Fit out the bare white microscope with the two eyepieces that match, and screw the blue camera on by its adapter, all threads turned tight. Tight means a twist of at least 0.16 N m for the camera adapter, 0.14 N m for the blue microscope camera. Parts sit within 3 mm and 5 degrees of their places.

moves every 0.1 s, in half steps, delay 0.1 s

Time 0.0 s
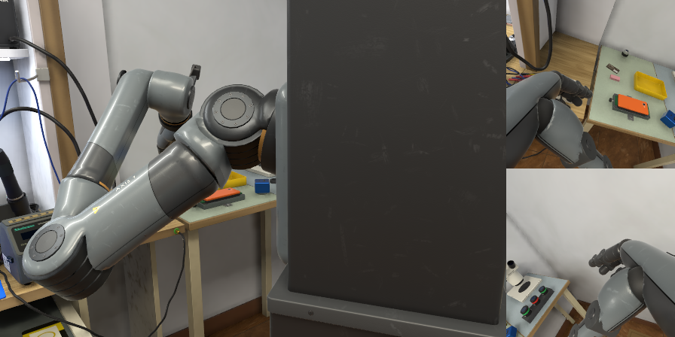C514 R615529501432550554564504576096t517487622i529606624m506607625r482607621e674541386 L469549491551565557585476453096t517513622i529394624m506393625r482393621e441564383

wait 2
Lr501511502
Lr504542495
Lr505563468
Lr503550450
Lr501522458
hold
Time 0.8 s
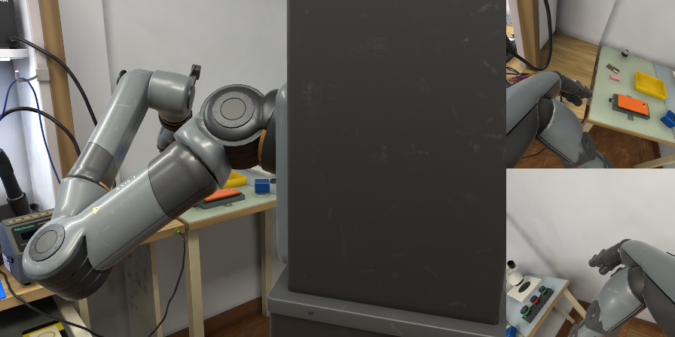C514 R615529501432550554564504576096t517487622i529606624m506607625r482607621e674541386 L469549491551565557585476453096t517513622i529394624m506393625r487457591e441564383

Lr500501493
Lr500500495
Lr500499496
Rr501490501
Rr504458495
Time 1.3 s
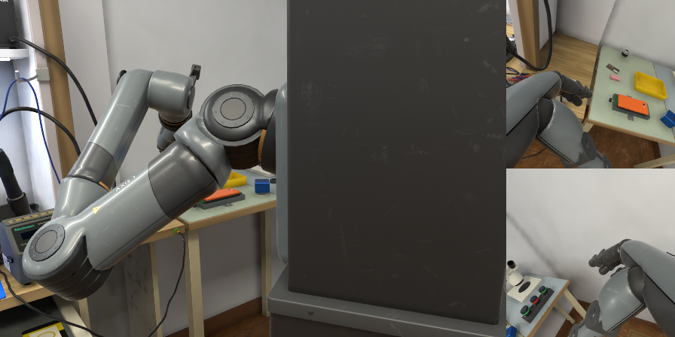C514 R615529501432550554564504576096t517487622i529606624m506607625r482607621e674541386 L469549491551565557585476452096t517513622i529394624m506393625r487460568e441564383

Rr505437468
Rr503450449
Rr501479455
hold
Rr500500492
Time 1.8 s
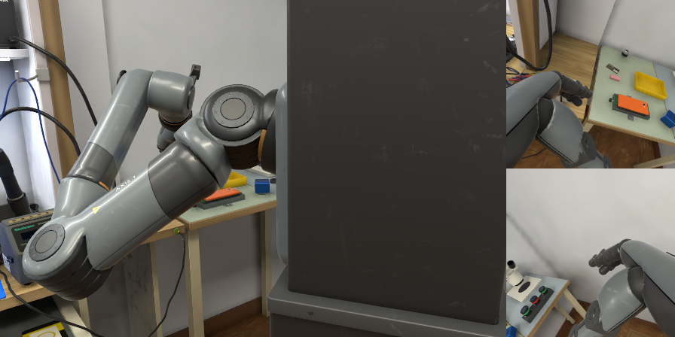C514 R615529501432550554564504576096t517487622i529606624m506607625r487540571e674541386 L469549491551565557585476452096t517513622i529394624m506393625r487460567e441564383

Lt500499500
R497504497499500502500t500506502i499494501m500494500r500500499 L506502501499502497500t500494502i499506501m500506500
R492510492495500507500t500511502i499489501m500488500 L515504500497504497500t500489502i499511501m500512500
R483520484490498513500t500512501i499489500m500488500 L530508500493510491500t500487501i499511500m500512500
R474530474486496522500t500512500i499490500m500488500 L548512501487518484500t500496500i500505500m500505500
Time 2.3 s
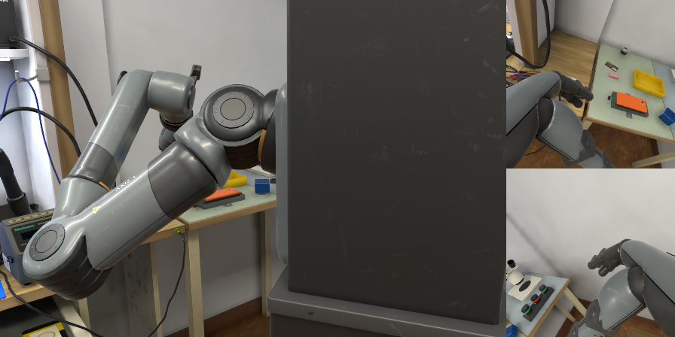C514 R614530499431549553564508576086t517495624i528597625m506598625r487540567e674542385 L471549491553565555583473451085t517504624i528403625m506402625r487460567e440564385

R463544460479498534500t500505500i500498500m500498500r500500499 L571516498478524475500t500498499i500503500m500504500
R451554446470498544500t500519500i499490500m500491499r500500497 L592520490470530468500t500498500i500503500m500502500
R440560433460496552500t500503500i500498500m500499500r500499500 L607518479464534458500t500490501i499507501m500505500r500500498
R433560423454498561500t500512499i500494500m500493499r500500499 L616514469453536452500t500496500i500502500m500502500r500500499
R428554414447500567500t500493499i500503500m500501500r500500502 L616506463441532444500t500501500i500498500m500501500r500500501
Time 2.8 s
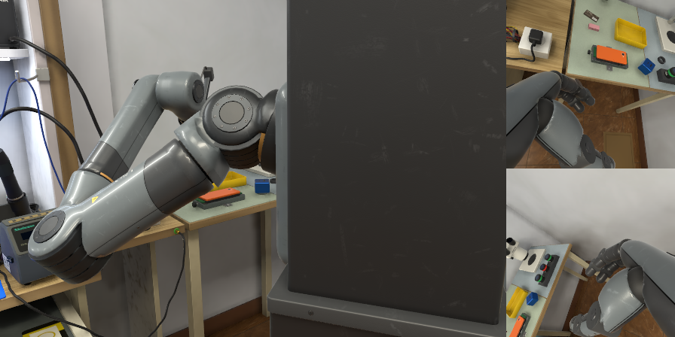C514 R603542487416534542554545571059t517512624i527586625m506588624r487540565e672548379 L492553488578556527560443444072t517497624i528410625m506408625r487460566e437563395

R428546410444502569500i500502500 L611498459430524439500m500499500r500500501
R431534412440504572500t500492500 L595490467422510438500
R436524416439506571500e469552450 L576484481416498442500
R444514423437506571500 L555484498414486447500
R451504433435508570500 L541486516412474451500
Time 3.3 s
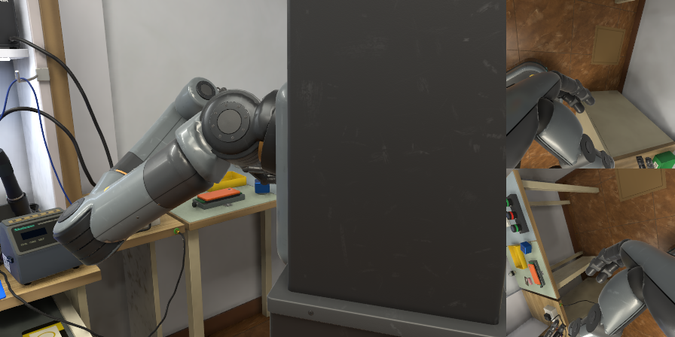C514 R582551462408492540502597525067t517505623i527588625m506589624r487540567e665563363 L521550479600504493504400499073t517498624i528408625m506408625r487460567e439566414

R457498442436510568500 L528494532414466456500
R466494453436512568500 L519502543415462461500
R473492467436514568500 L508512551413460465500
R482492477435516565500 L500520556412458466500
R490496489435518565500 L492532558413456469500
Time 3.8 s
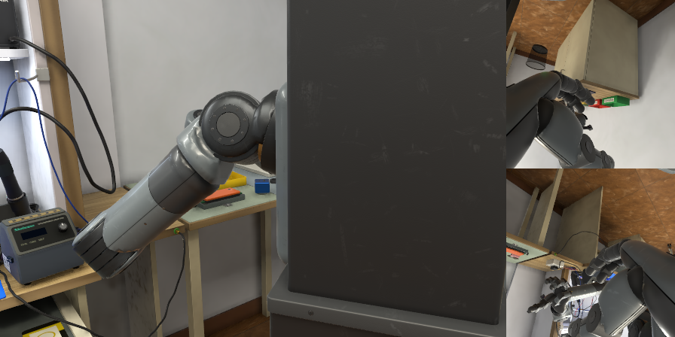C514 R574549450429469563443577472067t517505624i527588625m506589624r487540567e656571350 L526549491590477537457435563073t517498624i528408625m506408625r487460567e444574413

R496500498435520565500 L487540555413456469500
R502510510435522564500 L481548553414458467500
R507520518435524564500 L479556550414458467500
R511534524434526561500 L476562546415458465500
R515548531435528559500 L473568538416458463500
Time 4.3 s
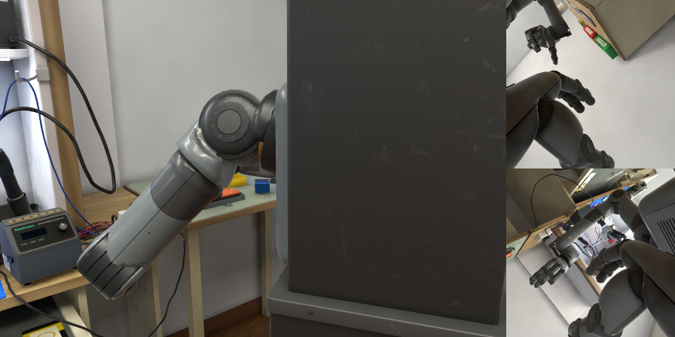C514 R574551452457481588410515460067t517505624i527588625m506589624r487540567e648575342 L521561506565498576424503565074t517498624i528408625m506408625r487460567e447577406

R514566534434532557500 L469574530416456462500
R510584537432536556500 L467578525417456460500
R504600532433536549500 L467580516419456456500
R497612527437534540500 L467582510422454453500
R490618518443534532500 L466582503425452452500
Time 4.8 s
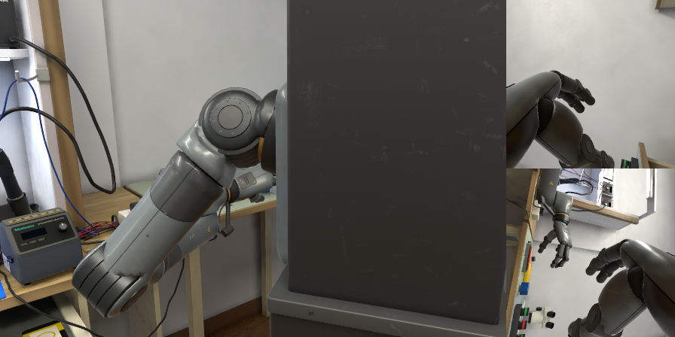C514 R578572461485526595413451500067t517505624i527588625m506589624r487540567e640578337 L512583514539543581423563503074t517498624i528408625m506408625r487460567e450578395

R483618510446532525500 L467582495426452449500
R473618501449530517500 L464582487429450448500
R467618495452528510500 L465584480433446447500
R462616486455528502500e491524540 L464582473436444446500
R458614475456526496500e474530535 L464578467439440445500
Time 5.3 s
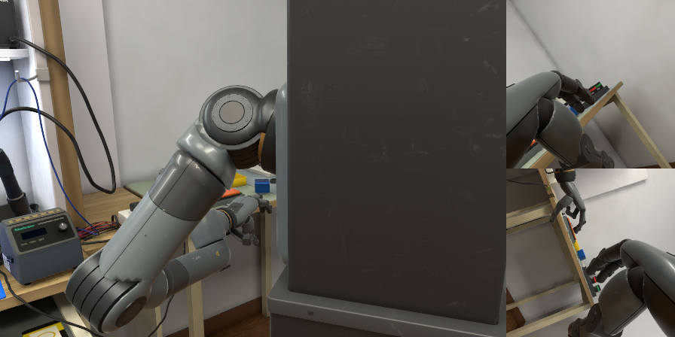C514 R572609462502571570433449554067t517505624i527589625m506589624r487540567e639584346 L502610510537575555482564425074t517498624i528408625m506408625r487460567e454578382

R455610468460524487500e448536523 L463576460442438447500
R451606462464524478500e426538514 L462574453444434448500e553510449
R453598453471524466500e412536508 L464570447449434452500e563512451
R456588446479524454500e403530502 L467562446455436457500e573512453
R469562450489520450500 L472550449463442464500e560508463
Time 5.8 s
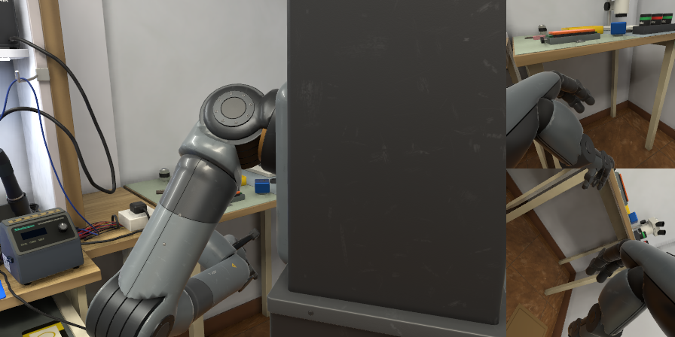C514 R561638451533585541443483580067t517505624i527589625m506589624r487540567e619593349 L492630496547578540553511416074t517498624i528408625m506408625r487460567e469581369

R482530462501516452500 L478538456471452472500e530498476
R492512477506510461500 L484528467479466482500e506494487
R497502488507506475500 L489518480487478490500e498494495
R501500494506502487500 L493508491493488495500e499498497
Le498500499
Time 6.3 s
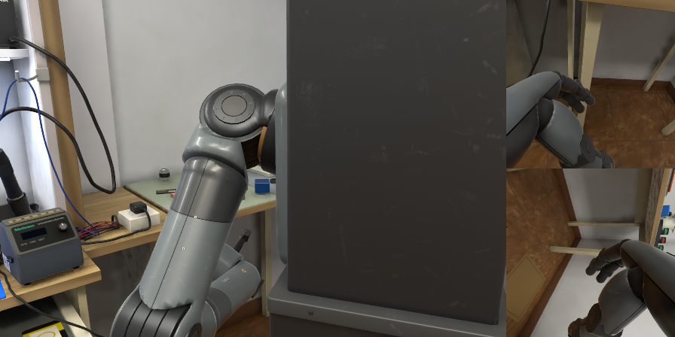C514 R558644443563568537449500586067t517505624i527589625m506589624r487540567e609595350 L488638487549577541578484439074t517498624i528408625m506408625r487460567e473580365

hold
hold
hold
R500498500
R500492500e498492499 L500494500e500492500
R500484500e498484499 L500484500e500484500
